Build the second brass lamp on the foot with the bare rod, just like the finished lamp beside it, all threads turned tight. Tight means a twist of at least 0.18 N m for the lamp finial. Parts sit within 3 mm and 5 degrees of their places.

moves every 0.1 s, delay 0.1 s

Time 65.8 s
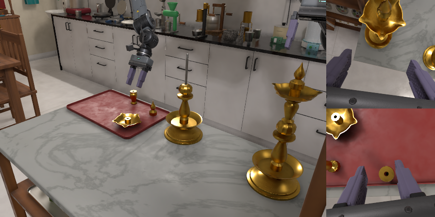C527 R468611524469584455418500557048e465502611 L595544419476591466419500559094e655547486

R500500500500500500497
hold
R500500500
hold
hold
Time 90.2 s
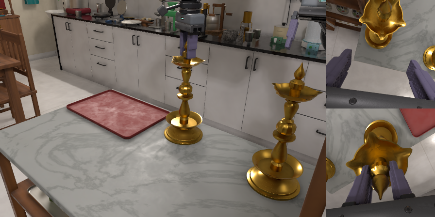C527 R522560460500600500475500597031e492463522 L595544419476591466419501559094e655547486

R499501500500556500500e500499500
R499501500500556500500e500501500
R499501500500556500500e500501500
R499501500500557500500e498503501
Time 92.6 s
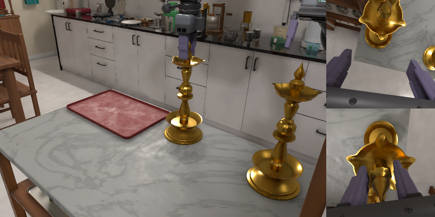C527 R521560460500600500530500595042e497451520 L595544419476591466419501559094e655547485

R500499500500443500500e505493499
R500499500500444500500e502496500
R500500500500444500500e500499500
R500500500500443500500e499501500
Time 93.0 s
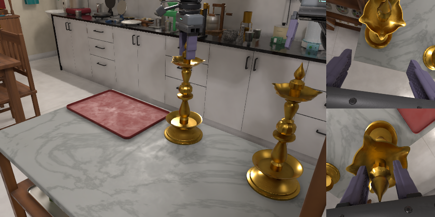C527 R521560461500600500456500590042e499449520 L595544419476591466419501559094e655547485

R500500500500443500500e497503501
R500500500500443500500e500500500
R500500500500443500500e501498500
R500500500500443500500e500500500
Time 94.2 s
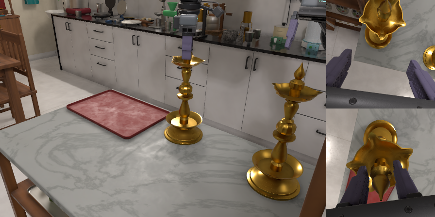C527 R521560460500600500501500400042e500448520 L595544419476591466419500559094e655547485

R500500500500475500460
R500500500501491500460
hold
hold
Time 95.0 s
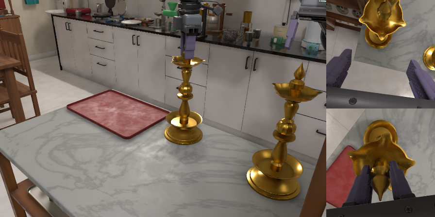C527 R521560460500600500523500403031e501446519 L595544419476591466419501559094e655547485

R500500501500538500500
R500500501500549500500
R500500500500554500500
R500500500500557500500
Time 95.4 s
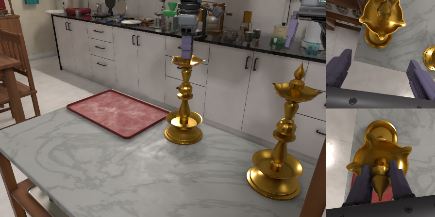C527 R521560460500600500456500410031e497452520 L595544419476591466419501559094e655547485

R500500500499557500500
R500500500499557500500
R500500500500557500500
R499500500500557500500
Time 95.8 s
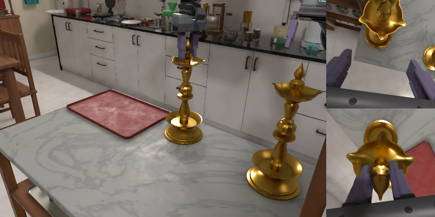C527 R521560461500600500406500466031e494458521 L595544419476591466419501559094e655547485

R499500499500557500500e495512502
R499500499500558500500e500507500
R499500499500558500500e500501500
R499500500500557500500e500499500
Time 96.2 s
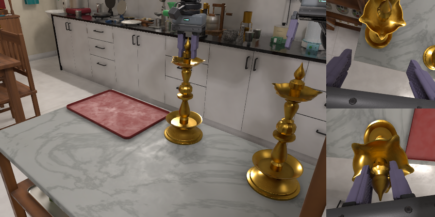C527 R521560461500600500420500560031e492464522 L595544419476591466419501559094e655547485

R498500500500557500500e501500500
R498500500500557500500e501500500
R498500500500557500500e501502500
R498500500500557500500e500499500
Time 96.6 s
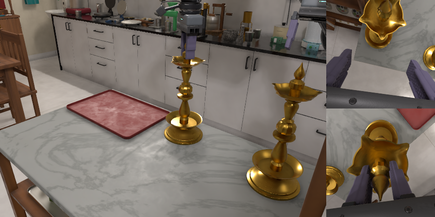C527 R522560460500600500484500599031e492464522 L595544419476591466419501559094e655547485

R498500500500558500500e500497500
R498500501500557500500e499500501
R498500501500557500500e501499500
R498500501500557500500e501500500
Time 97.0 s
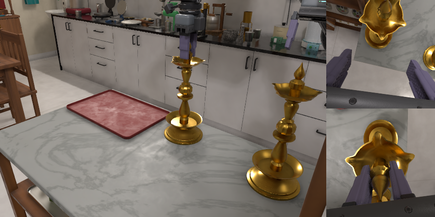C527 R521560460500600500574500567031e492463522 L595544419476591466419501559094e655547485

R498500501500557500500e501502500
R498500501500557500500e500498500
R499500501500556500500 Le500498502
R499500501500551500500e496509502
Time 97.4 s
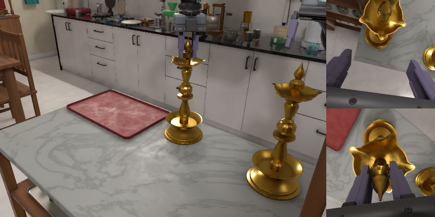C527 R521560460500600500599500487031e492464522 L595544419476591466419501559094e655547486

R499500501500543500511
R499500501500525500500
R499500501500508500500
R500500501500501500500
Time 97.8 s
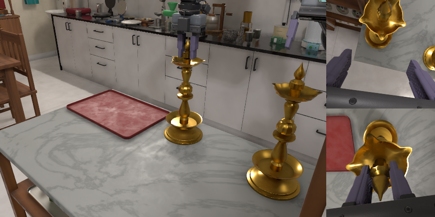C527 R521560460500600500585500448032e491467522 L595544419476591466419501559094e655547485

hold
hold
R500500500500497500500
R500500500500482500500
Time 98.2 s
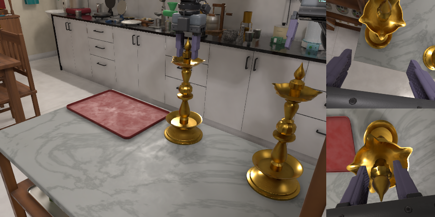C527 R521560460500600500586500449042e491467522 L595544419476591466419501559094e655547485

R500500500500464500500e504488498
R500500500500452500500
R500500500500446500500
R500500500500444500500
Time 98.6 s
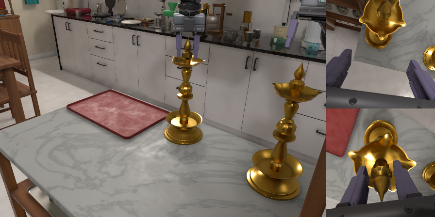C527 R521560460500600500600500504042e492463522 L595544419476591466419501559094e655547486

R500500500500443500500e508482497
R500500500500443500500
R500500500500444500500
R500500500500444500500e510483497
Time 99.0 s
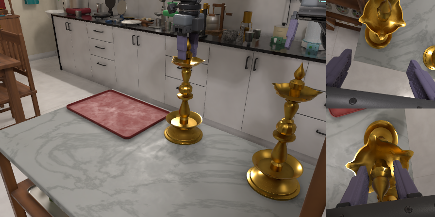C527 R521560460500600500561500579042e494456521 L595544419476591466419501559094e655547486

R500500500500443500500
R500499500500443500500e508489498
R500500500500443500500e502497500
R500500500500443500500e501498500
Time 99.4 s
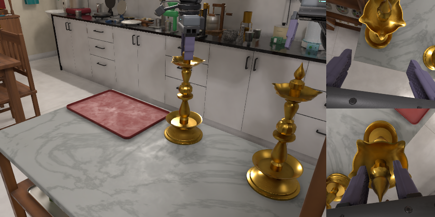C527 R521560460500600500468500595042e498450520 L595544419476591466419500559094e655547485

R500500500500444500500e501498500
R500500500500443500500e500500500
R500500500500443500500e500500500
R500500500500443500500e499499501
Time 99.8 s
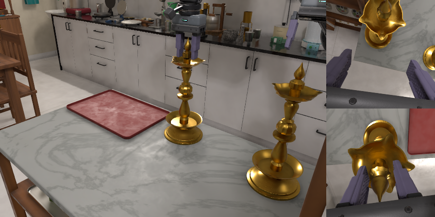C527 R521560460500600500411500546042e499450520 L595544419476591466419500559094e655547485

R500500500500443500500e499499501
R500500500500444500500e501498500
R500500500500444500500e499499501
R500500500500443500500e498501501
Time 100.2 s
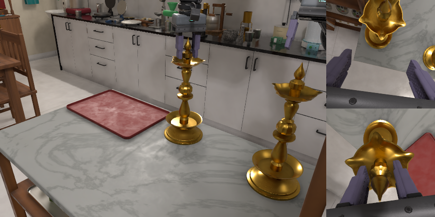C527 R521560460500600500412500453042e499449520 L595544419476591466419501559094e655547485

R500500500500443500500e500500500
R500500500500443500500e500500500
R500500500500444500500e500500500
R500500500500449500500e499502500
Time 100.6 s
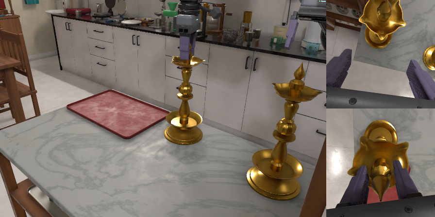C527 R521560460500600500480500402042e499449520 L595544419476591466419500559094e655547485

R500500500500457500460
R500500500500475500460
R500500500500492500460
hold
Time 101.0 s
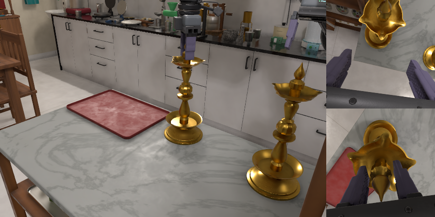C527 R521561460500600500521500402036e500448520 L595544419476591466419501559094e655547485

R499500500500500500464
hold
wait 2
R499500501500519500500
R500500501500538500500
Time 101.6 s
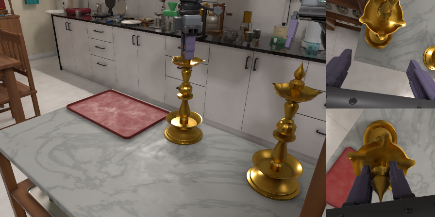C527 R521561460500600500521500402031e500448520 L595544419476591466419501559094e655547485

R500500500500549500500
R500500500500555500500
R499500500500557500500
R499500500500557500500
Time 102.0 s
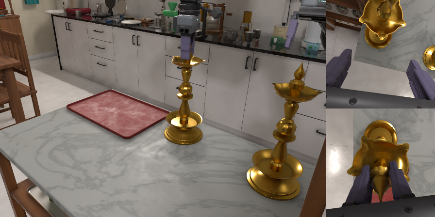C527 R521561460500600500453500412031e496454520 L595544419476591466419501559094e655547485

R499500500500558500500
R499500500500557500500
R499500500500557500500e495512502
R499500500500557500500e497507501
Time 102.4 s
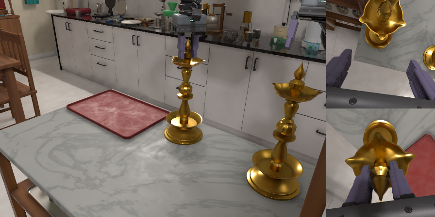C527 R521561460500600500400500491031e492463522 L595544419476591466419501559094e655547485

R499500500499558500500e499502501
R499500500499557500500e499500501
R499500500500557500500e500500500
R499500500500557500500e500498500
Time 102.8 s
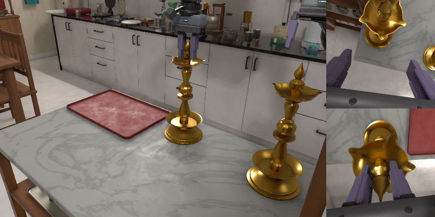C527 R521561460500600500422500563031e492464522 L595544419476591466419500559094e655547485

R499500500500557500500e500500500
R499500500500557500500e500500500
R499500500500557500500e500497500
R499500500500557500500e498501501
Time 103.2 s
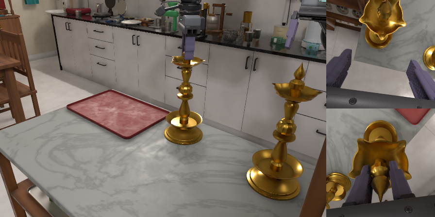C527 R521561460500600500499500600031e492464522 L595544419476591466419501559094e655547486

R498500501500557500500e499500501
R499500501500558500500e501497500
R499500501500557501500e500501500
R499500501500557501500e500501500
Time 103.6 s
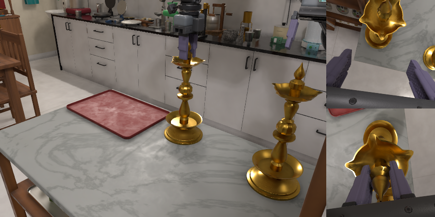C527 R521561460500600500583500555031e492464522 L595544419476591466419501559094e655547485

R499500501500557500500e501499500
R499500501500556500500e498499501
R499500501500551500500
R499500501500542500511
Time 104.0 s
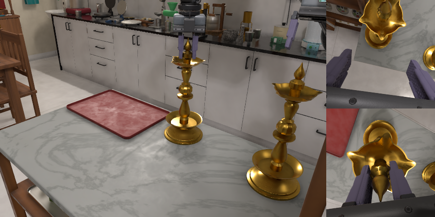C527 R521561460500600500596500473031e491465522 L595544419476591466419501559094e655547485

R499500501500525500500
hold
R500500501500501500500
R501500500500497500500
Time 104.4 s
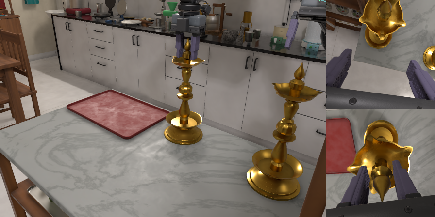C527 R521561461500600500583500445042e491467522 L595544419476591466419501559094e655547485

R501500499500481500500e504492498
R501500499500464500500
R500500500500453500500
R500500501500447500500e505484498
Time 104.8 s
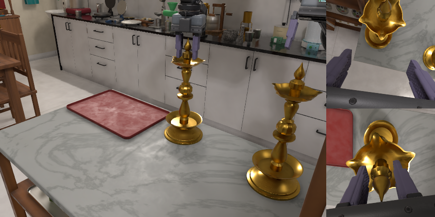C527 R521561460500600500598500479042e492464522 L595544419476591466419501559094e655547486

R500499500500444500500
R500500500500443500500
R500500500500443500500e508482498
R500500500500443500500
